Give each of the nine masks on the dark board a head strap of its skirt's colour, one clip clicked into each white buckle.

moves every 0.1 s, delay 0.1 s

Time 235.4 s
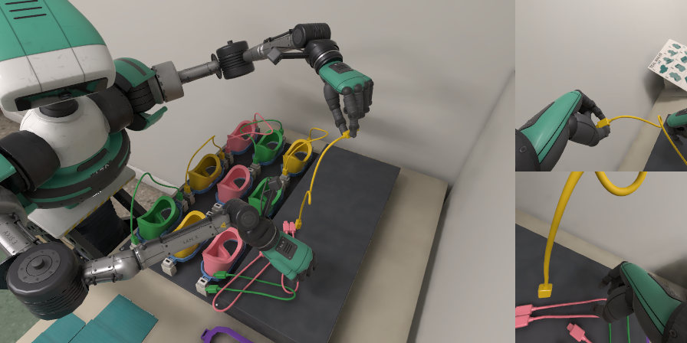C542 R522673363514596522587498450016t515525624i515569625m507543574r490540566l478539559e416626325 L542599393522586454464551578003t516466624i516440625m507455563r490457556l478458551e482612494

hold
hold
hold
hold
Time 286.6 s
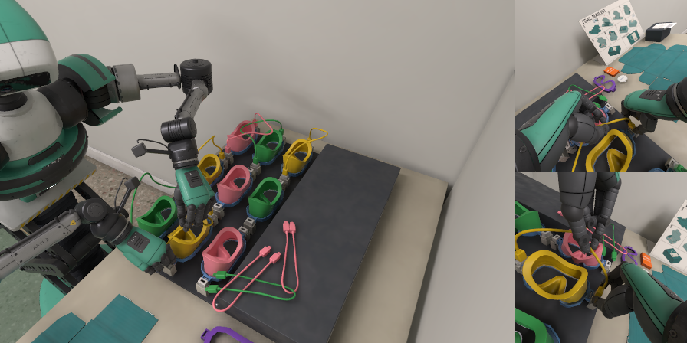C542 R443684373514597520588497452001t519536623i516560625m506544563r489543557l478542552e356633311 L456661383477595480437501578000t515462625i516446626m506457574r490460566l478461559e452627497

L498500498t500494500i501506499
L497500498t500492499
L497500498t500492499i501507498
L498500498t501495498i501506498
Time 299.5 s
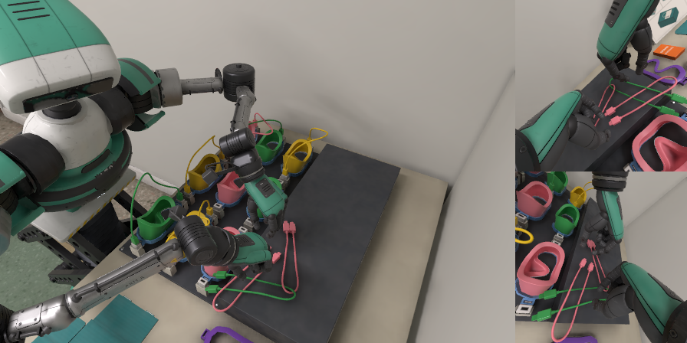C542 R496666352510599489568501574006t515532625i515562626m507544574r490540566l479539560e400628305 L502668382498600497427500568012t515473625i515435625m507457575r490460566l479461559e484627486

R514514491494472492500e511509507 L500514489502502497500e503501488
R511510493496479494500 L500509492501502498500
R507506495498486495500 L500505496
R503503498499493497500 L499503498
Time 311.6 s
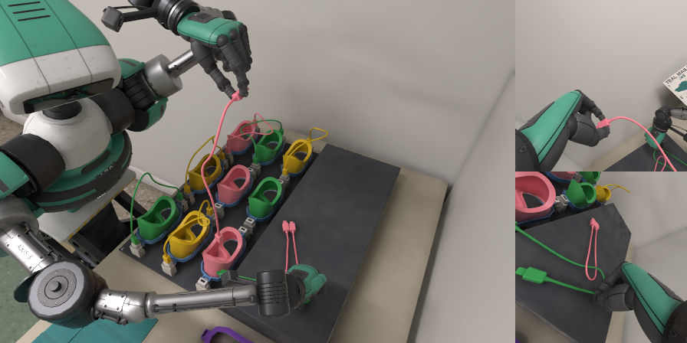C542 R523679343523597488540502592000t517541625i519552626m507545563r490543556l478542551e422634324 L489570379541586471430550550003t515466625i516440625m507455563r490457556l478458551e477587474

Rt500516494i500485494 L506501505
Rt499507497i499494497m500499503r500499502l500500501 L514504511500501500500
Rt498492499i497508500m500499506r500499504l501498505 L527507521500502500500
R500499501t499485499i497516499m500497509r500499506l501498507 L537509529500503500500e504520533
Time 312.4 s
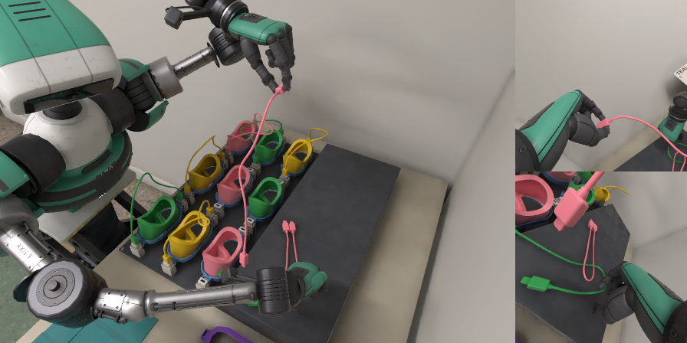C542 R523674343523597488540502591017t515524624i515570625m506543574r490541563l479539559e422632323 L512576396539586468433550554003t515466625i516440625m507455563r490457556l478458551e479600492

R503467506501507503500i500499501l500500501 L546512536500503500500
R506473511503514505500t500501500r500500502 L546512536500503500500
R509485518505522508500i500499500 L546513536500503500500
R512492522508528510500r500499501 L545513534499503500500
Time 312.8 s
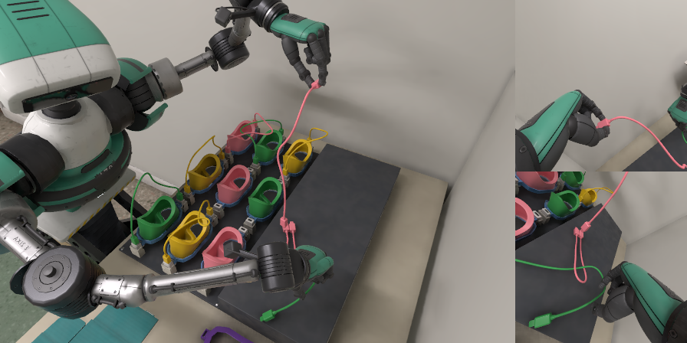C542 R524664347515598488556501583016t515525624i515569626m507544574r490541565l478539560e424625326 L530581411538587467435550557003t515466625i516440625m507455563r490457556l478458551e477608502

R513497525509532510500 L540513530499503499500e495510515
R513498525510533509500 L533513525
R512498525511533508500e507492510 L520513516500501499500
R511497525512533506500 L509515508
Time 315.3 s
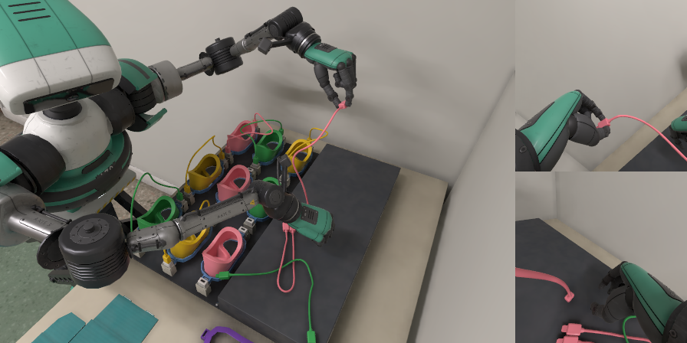C542 R533675391520595525594489468016t515525624i515569625m507544574r490540566l478539560e431624336 L544600421536586465437551559003t516466625i516440625m507455563r490457556l478458551e472617512

R492505525502516490500
R499504520501509495500
R503502513501504498500
R504501509
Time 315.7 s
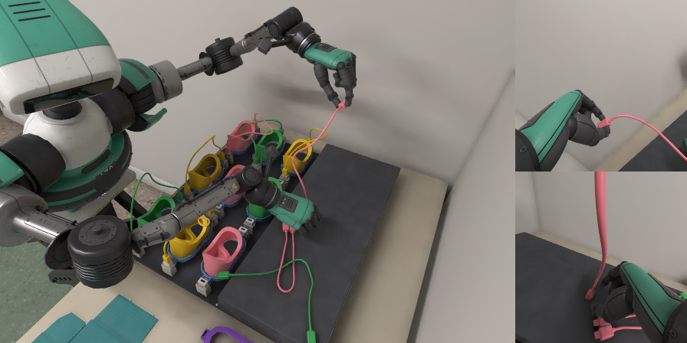C542 R532676400536591523584479451016t515525624i515569625m507544574r490540566l478539560e433627341 L544600421536586465437551559003t516466625i516440625m507455563r490457556l478458551e472617512

R502500505
hold
hold
R500500500t500502500i500498500
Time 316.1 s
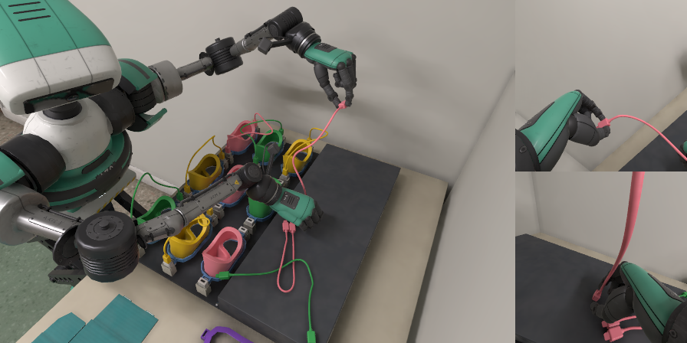C542 R532676402536590523584479450016t515525624i515569625m507544574r490540566l478539560e433627343 L544600421537586465437551559003t516466625i516440625m507455563r490457556l478458551e472617512

Rt500504500i500495500
Rt500504500
Rt500504500i500495500 Lt501487496
Rt500504500i500495500
Ri500495500
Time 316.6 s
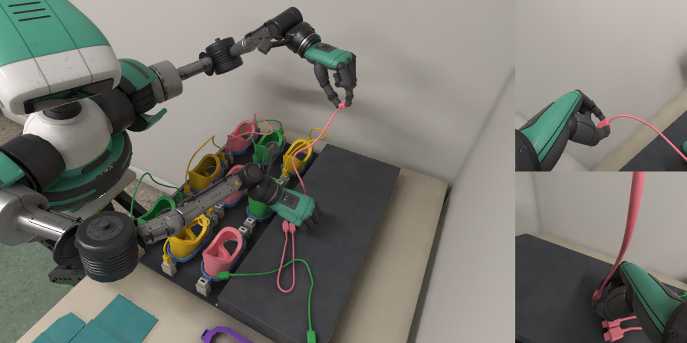C542 R532677402536590523584479450009t515529624i515563625m507544574r490540566l478539560e433627343 L544600421536586465437551559003t516466625i516440625m507455563r490457556l478458551e472617512

Rt500504500i501495500
Rt500504500i501495500
Rt500502499i501497499
Rt500507498i501492497m500500498r500500499l500500498
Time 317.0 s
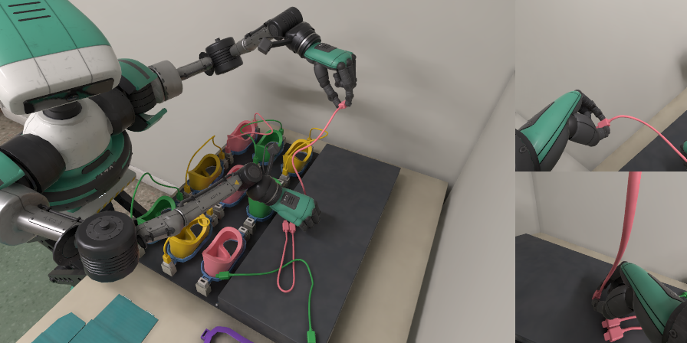C542 R532676402536590523584479450005t515532625i516560626m507544574r490540566l478539560e433627343 L544600421536586465437551559003t515466625i516440625m507455563r490457556l478458551e472617512

Rt501511496i502488495m500500497r500500497l501500497
Rt501513496m500500497
R500498500t501513496i501488496m500500497r500500497l501501497
R499494500m500500497r500500497
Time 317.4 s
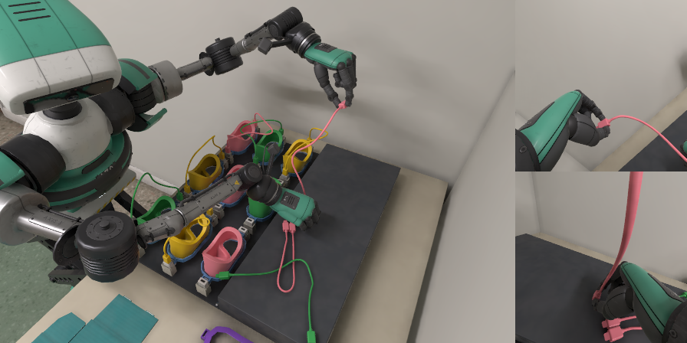C542 R532677402536590523584479450004t515532624i516558625m507544571r490540563l479539557e433627343 L544600421536586465437551559003t515466625i516440625m507455563r490457556l478458551e472617512

R498488498i502488496m500500497l501500498
R496476493m500500497r500500497l500500498
R494467488e494481486
R492467487m500500497r500501497l500500498
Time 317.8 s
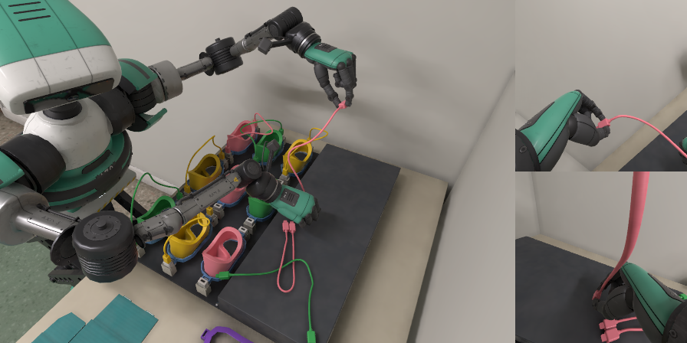C542 R532670400536590523584479450004t515532624i516558625m507544568r490540560l479540554e432623340 L545600421536586465437551559003t515466625i516440625m507455563r490457556l478458551e472617512

R493475489
R496487494t502512497m500500497l500501498
L500500500
R500499500m500501498r499501499
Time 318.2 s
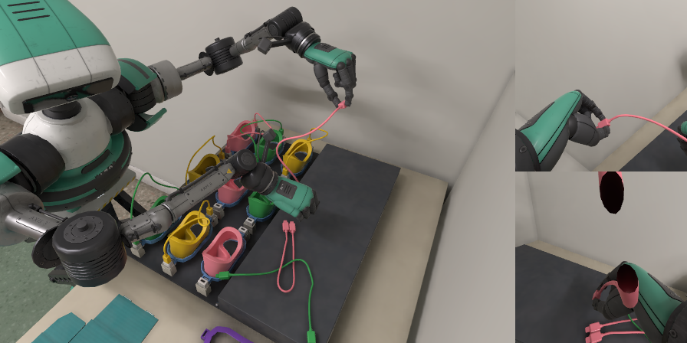C542 R529662396536590523584479450004t515532624i516558625m507544564r491541558l479540552e430620336 L544600421536586465437551559003t515466625i516440625m507455563r490457556l478458551e472617512

hold
Rl500501499
Rr500501499
B499500500
B491498500
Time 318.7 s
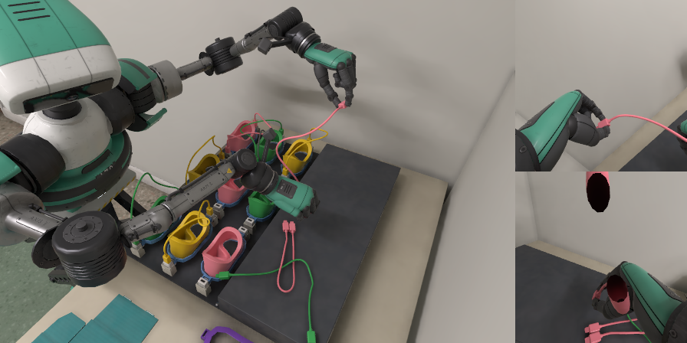C542 R529662396536590523584479450004t515532624i516558625m507545563r490542556l478542551e430620336 L544600421536586465437551559003t515466625i516440625m507455563r490457556l478458551e472617512

B476496500
B459493500
B449491499
B449491499
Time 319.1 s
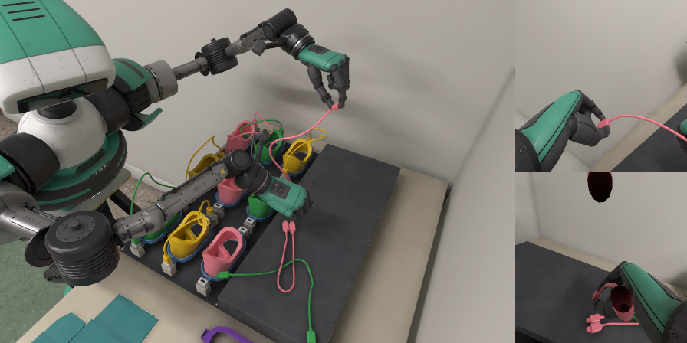C542 R520663399536590523584480450004t515532624i516558625m507545563r490542556l478542551e417620340 L535601424536587465437550559003t515466625i516440625m507455563r490457556l478458551e459617515

L497498500500499499500 B458492500
B474495500
hold
hold
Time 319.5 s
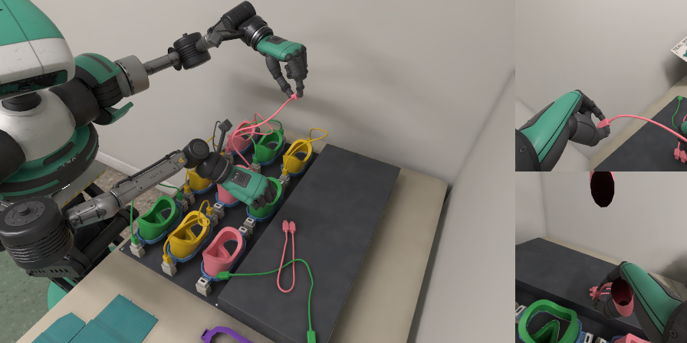C542 R503661404537590523584478450004t515532624i516558625m507545563r490542556l478542551e405620343 L518599429538586465438551559003t515466625i516440625m507455563r490457556l478458551e447617519

Rt502513496r500501500
hold
hold
hold
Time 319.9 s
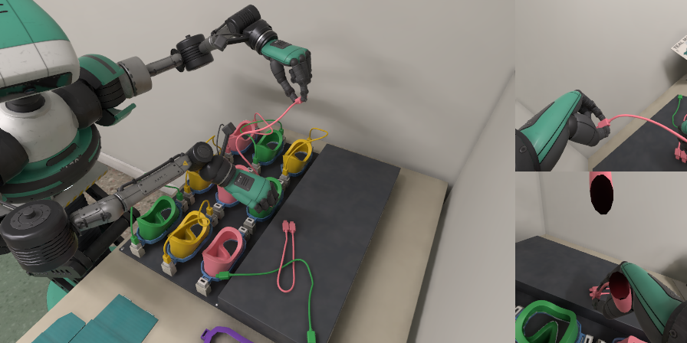C542 R505662403536590523584479450004t516533624i516558625m507545563r490543556l478542551e406620343 L520600428537586465437551559003t515466625i516440625m507455563r490457556l478458551e448617518

hold
hold
hold
hold
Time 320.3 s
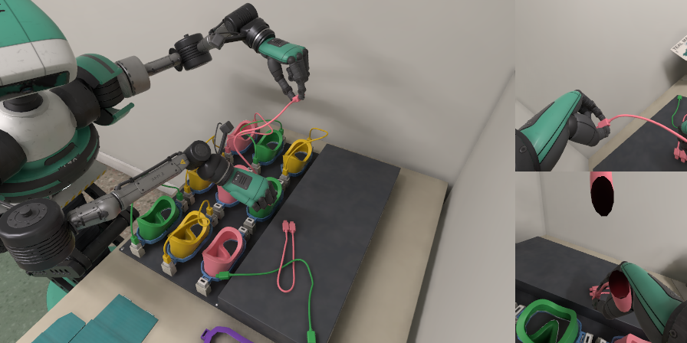C542 R505662403536590523584479450004t516533624i516558625m507545563r490543556l478542551e405620343 L520600428537586465437551559003t515466625i516440625m507455563r490457556l478458551e447617518

R494499496500500501500 L496505503501499501500
R489499490500500502500 L494513506503498503500
R479499480500500503500 L490526511507496506500
R471498473499499505500 L486536515510495508500
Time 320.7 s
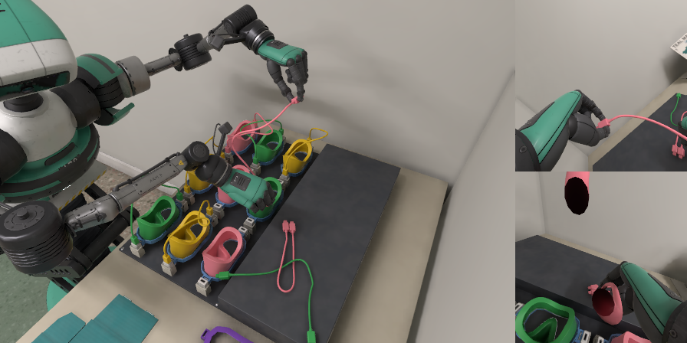C542 R502662401535591523584480450004t516533624i516558625m507545563r490543556l478542551e403619339 L518604430535588468435548559003t515466625i516440625m507455563r490457556l478458551e446618520

R464499468499499507500t503512496i501489496e476492466 L482546519512493510500
R463499471499500507500e476491470 L478552521512493511500
R468502483499500507500e482495479 L476555522511493511500
R476504498499500507500e492498491 L475556522509494510500
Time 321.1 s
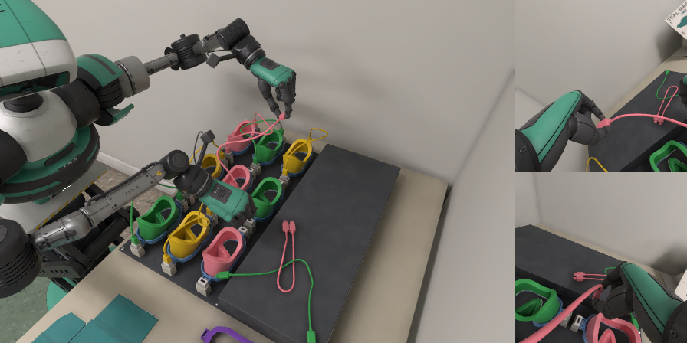C542 R488662389528594522586487450004t517533624i516559625m507545563r490543556l478542551e394617327 L511623438525596485424529559003t515466625i516440625m507455563r490457556l478458551e440620527

R485507514500500506500e504497505 L474557521508495509500
R491507525500500505500e511498513 L473557521507495508500
R495507532500500505500 L472556520506496507500
R496507534499500505500 L472555519506496507500
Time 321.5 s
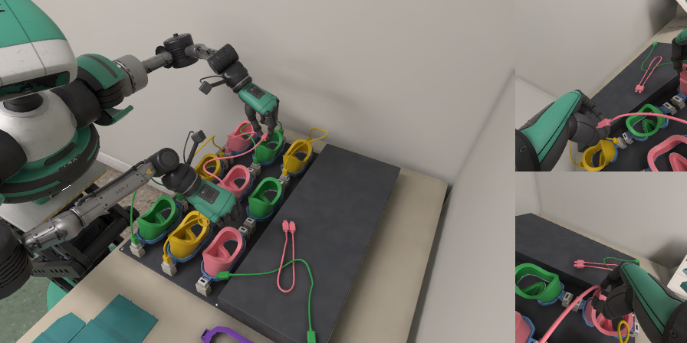C542 R482664395521595522586493450004t517533624i516559625m507545563r490543556l478542551e397617331 L500646446515599497417514555003t515466625i516440625m507455563r490457556l478458551e431622535

R498506533500500504500 L474551517506496507500
R500506531500500503500 L478544514505497506500
R501504524t500512496i502488496 L484533510503498504500
R501502516500500501500 L490521506502498503500
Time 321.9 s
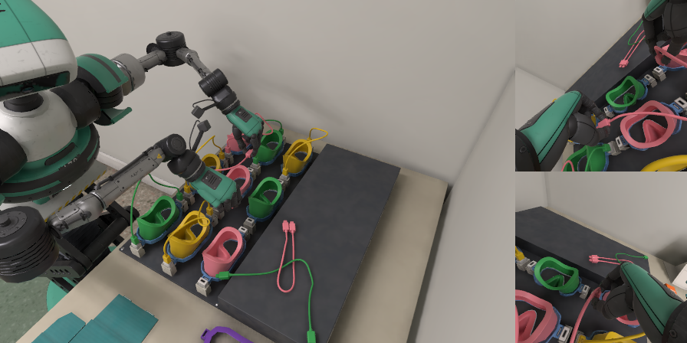C542 R482667408515596521587497450004t517533624i516559625m507545563r490543556l478542551e403618340 L490666453506600504414503551003t515466625i516440625m507455563r490457556l478458551e425622539

R500501508 L495509503
hold
hold
hold
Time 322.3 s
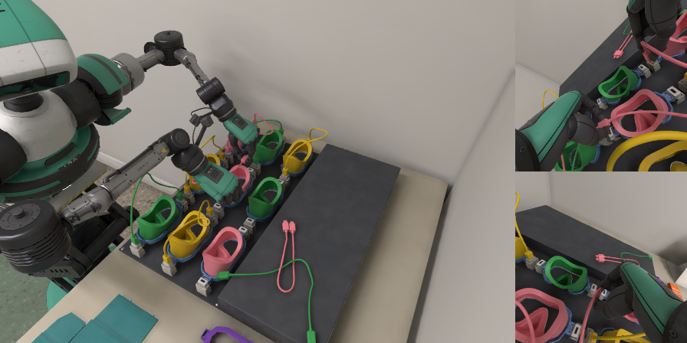C542 R482668411515597521587498450004t516533624i516559625m507545563r490543556l478542551e404618341 L488670454504600505413501550003t515466625i516440625m507455563r490457556l478458551e424622539

hold
hold
hold
L500503500t501489497i502512496
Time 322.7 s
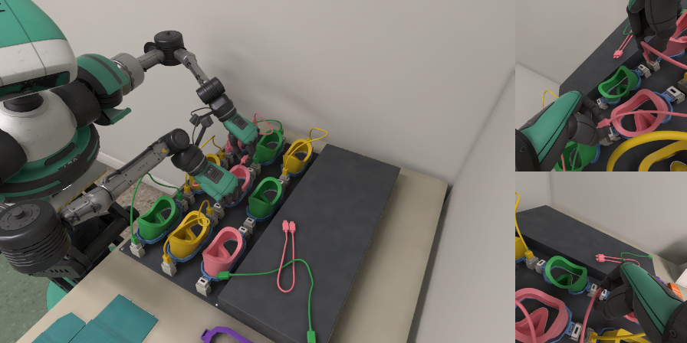C542 R482668411515596522587498450004t516533624i516559625m507545563r490543556l478542551e404618341 L488670454504600506413501550003t515466625i516440625m507455563r490457556l478458551e424622539

L501506500t501491497i502510497
L502510501t500493498i501508498
L502511501t500493498i501507498
L501511500t501494498m500500501r500500501l500500501
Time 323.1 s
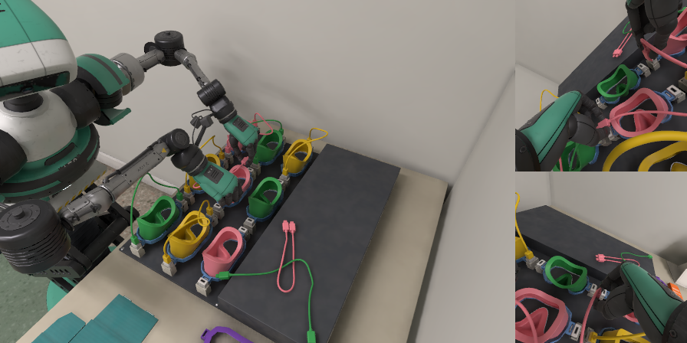C542 R482668411515596522587498450004t516533624i516559625m507545563r490543556l478542551e404618341 L489672454504600506413501550004t515467625i516440625m507455563r490457556l478458551e425623539

R500499500 L499510499i501506498m500500502r500500502
L498510497l501501502
L497509496t502494499i501505499m500501502r500501502
L497506495m500501502l501501502
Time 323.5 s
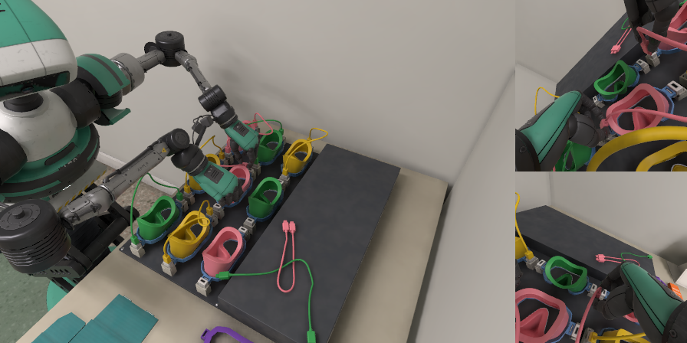C542 R482668411515596522587498450004t516533624i516559625m507545563r490543556l478542551e404618341 L489676454504600506413501550004t514467624i516440625m507455565r490458558l478459552e425623539

L497504496i501505499r500501501
L498502497m499500502r500500501
hold
hold
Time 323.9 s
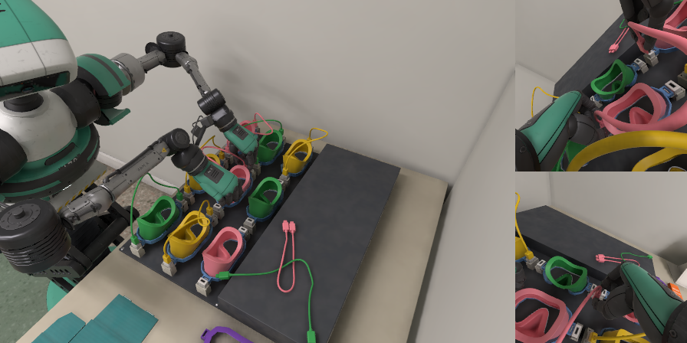C542 R482668411515596522587498450004t516533624i516559625m507545563r490543556l478542551e404618341 L488678453505600506413501550004t514467625i516440626m506456567r490459559l479460554e426623538

Lt502495499m500500501r500500501l500500501
Rt500512497 L499500499t503491497i501508497
L501499502t504486496i502513496m500500499r500500499l500500499
R499500500 L503497506499501501500m500500497r500499497l501499498
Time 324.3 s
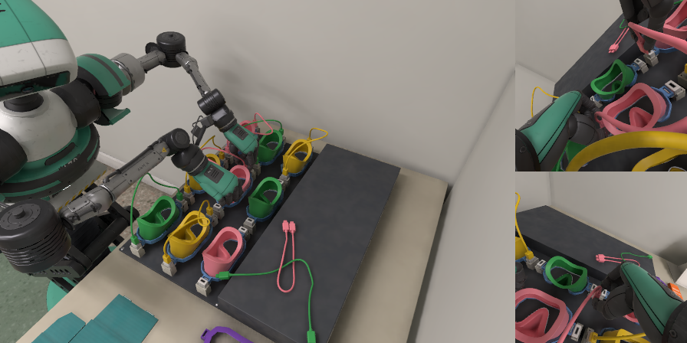C542 R482668411515596522587498450004t516533624i516559625m507545563r490543556l478542551e404618341 L488678453504600505413501550004t514467625i516440625m506456568r490458560l478460555e425623538

R495503502 L507495512494501504500i502513495
R490506505499499500500e501498502 L510495517488500507500t501489497i501511496m500500497r500499498l500499498
R484510509e501499502 L511496519483500510500t501488497i502512496m500499498r500499498
R481512512498498501500 L510496518481500511500t501487496
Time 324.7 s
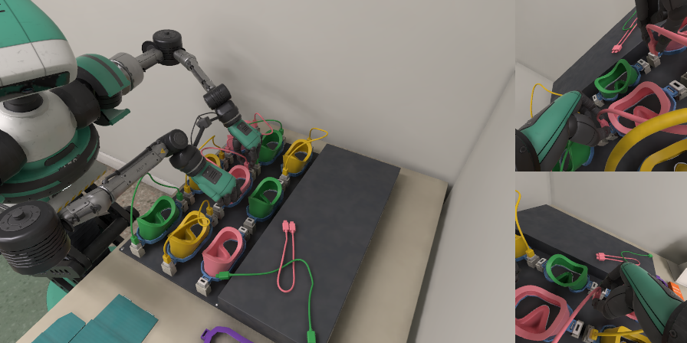C542 R479669412515597521587497451004t516533624i516559625m507545563r490543556l478542551e404618341 L491676458498600495414501550003t516467625i516441625m506456564r490457557l478459552e420621541

R479514512498498501500 L507497512486500507500t501486496i502512496m500499499
R480514511 L504498505493499503500l500500499
R483511509499499500500 L500499500498500501500i502513495
R488507507499499500500
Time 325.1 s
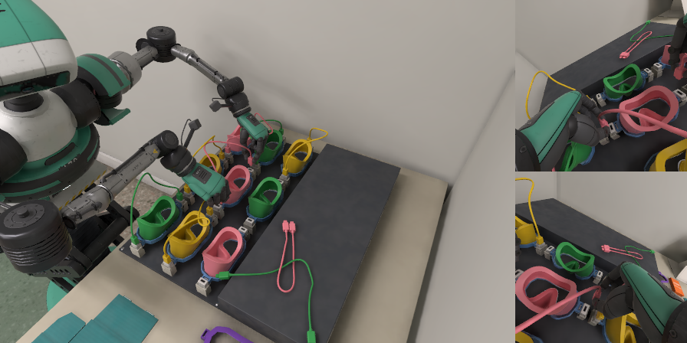C542 R471675417514597519588497452004t516533624i516559625m507545563r490543556l478542551e405620342 L493675461489597479414501550004t516466625i516440625m506455563r490457556l478458551e417620542

R494503504i502486495
hold
hold
hold
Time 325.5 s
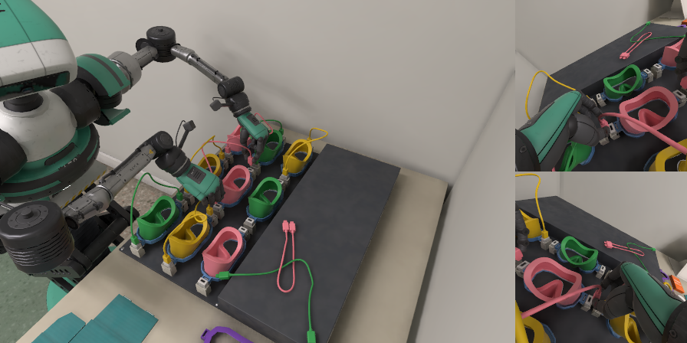C542 R469676418514597519588496453004t516533624i516558625m507545563r490543556l478542551e405620343 L493675461489597479414501551004t516466625i516441625m506455563r490457556l478459551e417620543

R500501501500501500500 L499502499
R501503502501502500500 L498503497
R502506504501503501500 L498505497501500500500
R502507504501503501500 L499506497
R501507503 L499506498
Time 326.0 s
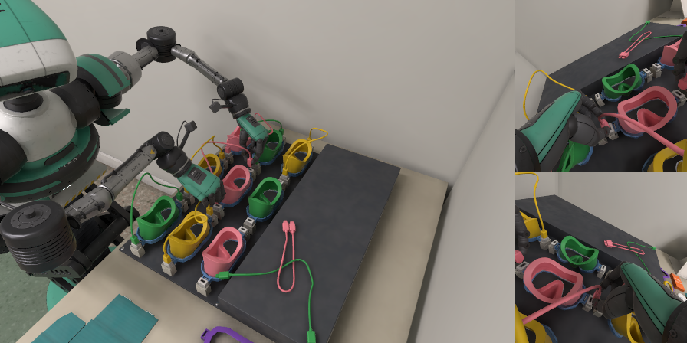C542 R470678419514597519587498451004t516533624i516558625m507545563r490543556l478542551e406622345 L493677460489597480414501551004t516466625i516441625m506455563r490457556l478459551e418621542

R500506501500501500500 L499506499
R500506500500501499500 L499505500
R500506500e501499502 L500505500
R500505501 L500504500
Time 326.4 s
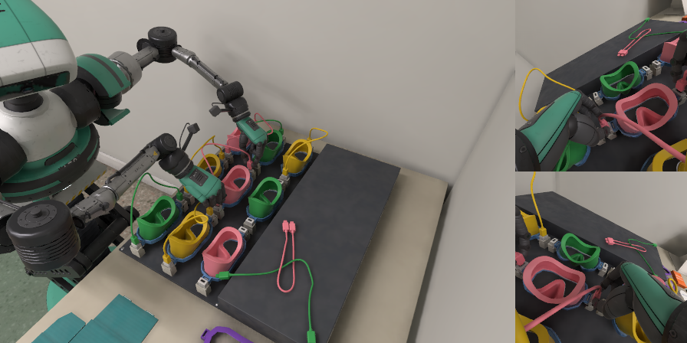C542 R470680419514597519586497449004t516533624i516558625m507545563r490543556l478542551e407622345 L492679460489597480414501551004t516466625i516441625m506455563r490457556l478459551e418621542

L500504500
R500504500
hold
R500503500
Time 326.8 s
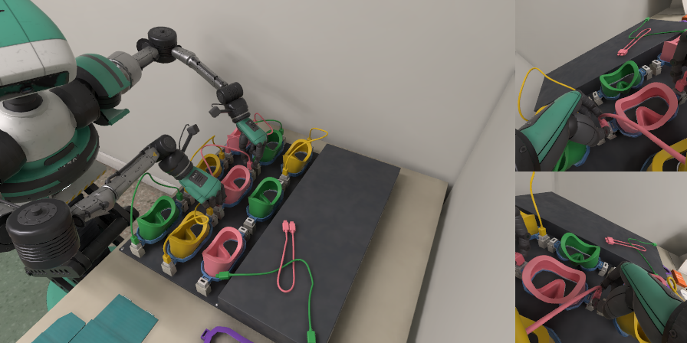C542 R470681419515597519586497449004t516533624i516558625m507545563r490543556l478542551e407622345 L492679460489597480414501551004t516466625i516441625m506455563r490457556l478459551e418621542

hold
L500502500500500500500
Rt501515495i503485495 Lt501484494i502514495
R501504500500500501500t502522492i504478491 L500503500t502476491i504521492l501500501
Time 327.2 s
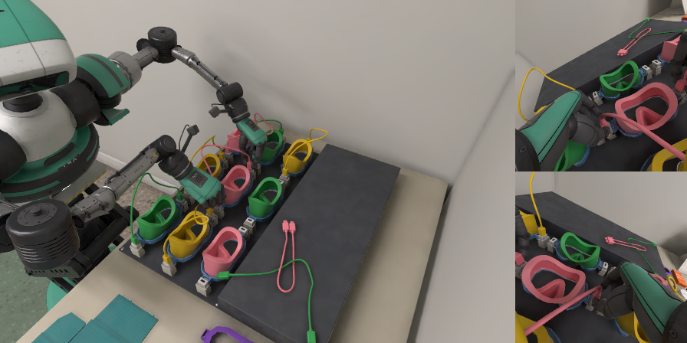C542 R470681419515597519586497449004t516533624i516558625m507545563r490543556l478542551e407622345 L492679460490597479414501551003t516466625i516441625m506455563r490457556l478459551e418621542

R501505500501501502500t502524491i504477490 L501505501501499501500t502475490i504522491
R500506500i504476489 L501506500i502523490l501500500
R500506500501501502500 L501506500501499501500
R501507500501501502500 L501507500501499502500
